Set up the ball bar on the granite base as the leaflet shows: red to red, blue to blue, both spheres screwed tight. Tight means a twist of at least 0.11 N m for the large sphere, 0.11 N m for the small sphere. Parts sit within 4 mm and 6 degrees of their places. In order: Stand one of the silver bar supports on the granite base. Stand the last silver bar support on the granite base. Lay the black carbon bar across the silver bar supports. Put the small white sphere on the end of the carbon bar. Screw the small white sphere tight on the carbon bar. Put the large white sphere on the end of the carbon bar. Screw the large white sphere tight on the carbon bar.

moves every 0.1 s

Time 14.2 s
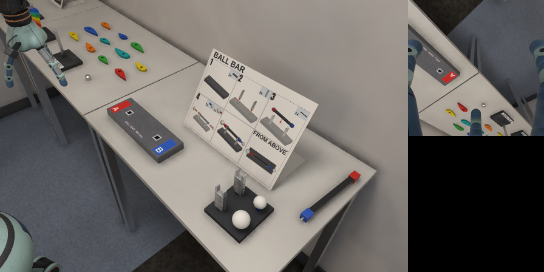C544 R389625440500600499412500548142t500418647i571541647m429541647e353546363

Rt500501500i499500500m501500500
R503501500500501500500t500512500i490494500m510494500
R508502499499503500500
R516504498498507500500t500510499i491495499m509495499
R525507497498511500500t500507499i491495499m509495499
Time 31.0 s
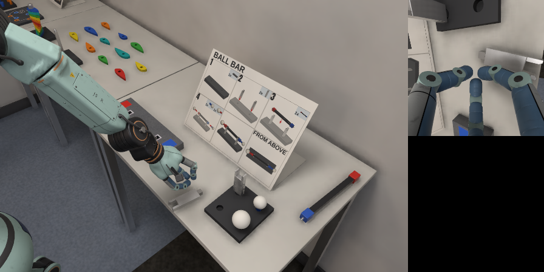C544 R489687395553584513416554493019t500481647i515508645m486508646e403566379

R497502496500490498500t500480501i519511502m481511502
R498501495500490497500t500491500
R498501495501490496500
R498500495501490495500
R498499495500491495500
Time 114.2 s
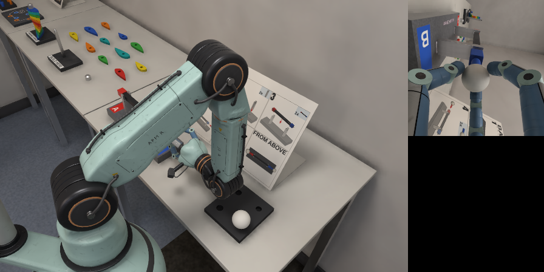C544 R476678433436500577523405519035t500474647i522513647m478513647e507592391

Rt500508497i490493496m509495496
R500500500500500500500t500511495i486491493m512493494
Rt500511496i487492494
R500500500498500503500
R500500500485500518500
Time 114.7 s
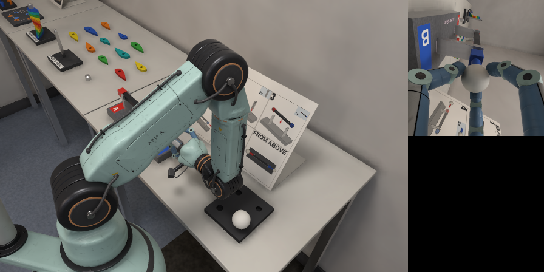C544 R476678433436500577527406522032t500475647i520512647m479512646e507592391

R500500500471500533500
R500500500465500540500i487491494m512493495
R500500500464500542500t500512496i486491493m514492494
R500500500465500541500t500513495i484490492m515491493
R500500500464501541500t500514494i483489491m516491492
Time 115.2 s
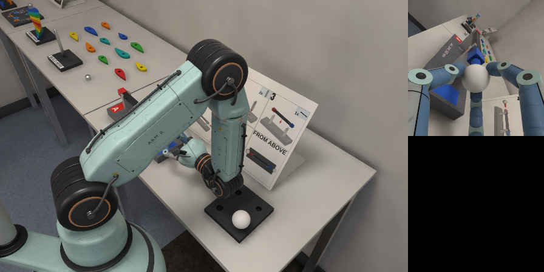C544 R476678433436500576575480563032t500476647i520512647m480512646e507592391

R500500500464501542500
R500500499465501541500
R500500500464500542500
R500500500465500541500
R500500500465501541500
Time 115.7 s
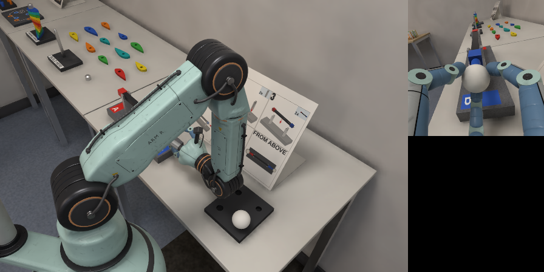C544 R476678433436500576552574544032t500476646i520512647m480513646e507592391

R500500500464501542500
R500500500464500542500
R500500500464500542500
R500500500464501541500
R500500499464501541500
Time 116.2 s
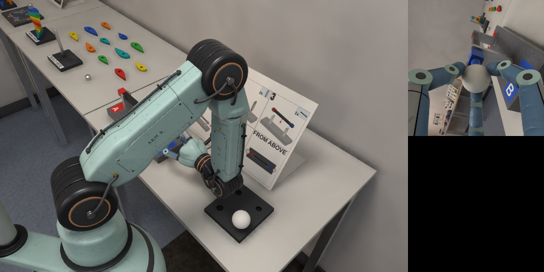C544 R476678433436500577477595481032t500476646i520512647m480512646e507592391

R501500499464501542500
R501500500464500542500
R500500500464500541500i483490491m515490492
R500500500464500541500
R500500500465501541500
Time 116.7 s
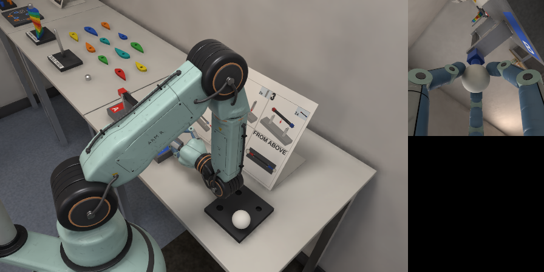C544 R476678433435500576426523437032t500476646i520512647m480512646e507592391

R500500500464501541500
R500500500464500542500
R500500500464500542500
R501500500464500542500
R501500500464500541500t500510496i487492494m511492495
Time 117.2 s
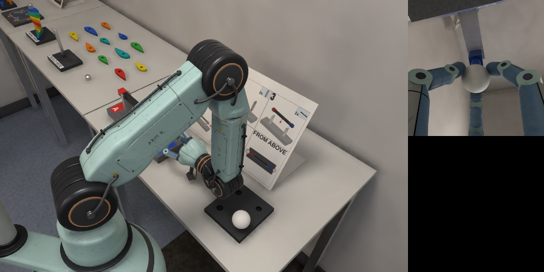C544 R476678433436500577443434451032t500476646i520512647m480512646e507592391

R500500500464500541500t500503499i495497499m504497499
R500500500467501538500t500499500i501500500m499501500
R500500500479501524500t500497500i503502500m497502500
R500500500493500508500t500495500i504502500m496502500
Rt500495500i505503500m495502500
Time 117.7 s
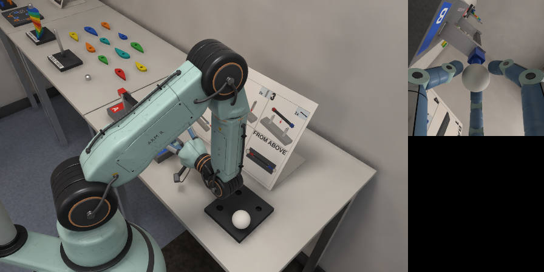C544 R476678433436500577488401490041t500471647i524514647m476514647e507592391

Rt500497500m497501500
R500500500503500497500i502501500
R500500500515500482500i500500499
R500500500529500467500
R500500500535499460500
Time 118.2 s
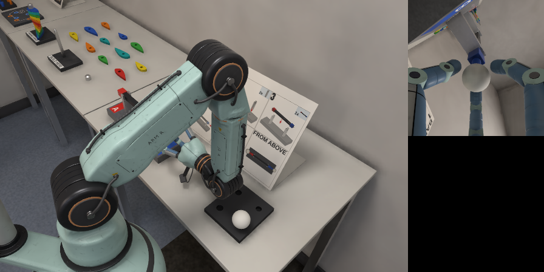C544 R476678433436500577456418463045t500469647i526515646m474515647e507592391

R500500500535499459500
R500500500535500459500
R500500500536500459500
R500500500536500458500
R500500500535500459500
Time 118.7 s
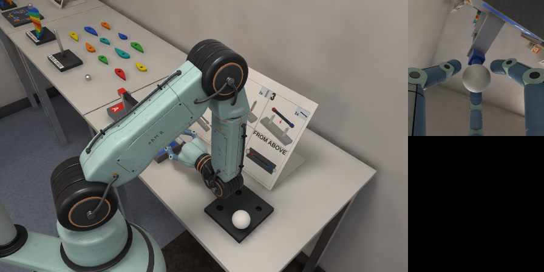C544 R476678433436500577424507436045t500469647i526515646m474515647e507592391

R500500500536500458500
R500500500536500458500
R500500500536500458500
R500500500536499458500
R500500500535499459500
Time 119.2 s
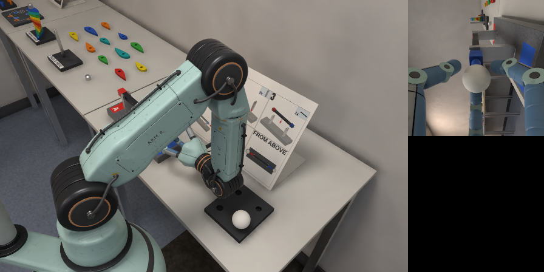C544 R476678433436500576467590472045t500469647i526515646m474515647e507591391

R500500500536500459500
R500500499536500459500
R500500499535500459500
R500500500535499459500
R500500501536499458500
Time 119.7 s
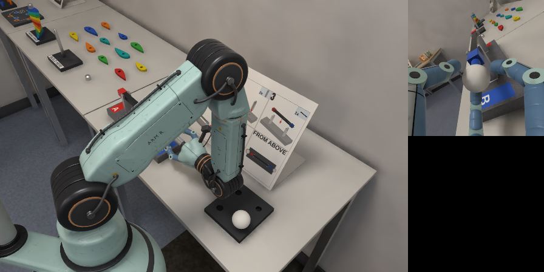C544 R476678433436500577543583536045t500469647i526515646m474515647e507591391

R500500500536499458500
R500500500535500459500
R500500500536500459500
R500501500536499459500
R500501500535499459500
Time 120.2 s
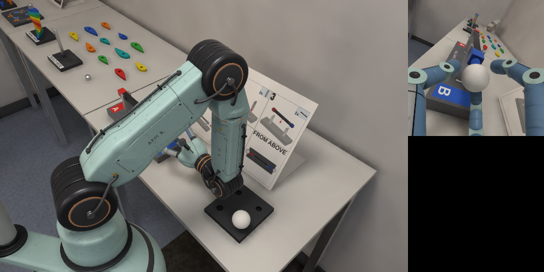C544 R476678433436500577577495564045t500469647i526515646m474515647e507592391

R500500500536500458500
R500499500536500458500
R500500500536499458500t500506500i496497500m505497500
R500500500535499459500t500502500i499499500m502499500
R500500500533500462500t500506498i493496498m507496498
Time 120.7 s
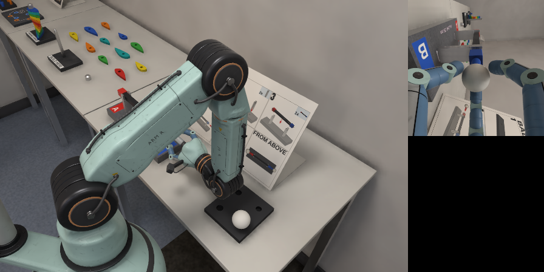C544 R476678433436500577535411530039t500472647i524514646m477514647e507592391

R500500500521500476500t500505500i496498500m504498500
hold
Rt500502499i497498499m504498499
Rt500507497i491494496m510494495
R500500500497500503500t500511494i485490492m516491491
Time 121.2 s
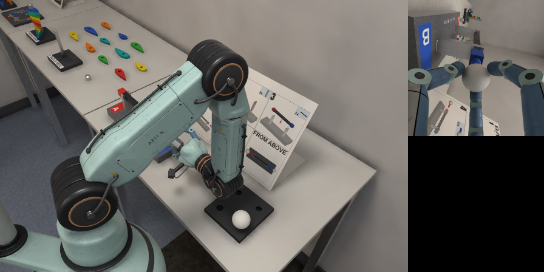C544 R476678433436500577523405519034t500475646i522513646m479512646e507592391

R500500500485500517500
R500500500472500533500i486492493m514492493
R500500500465500540500
R500500500465500541500m513492494
R500500500464501542500
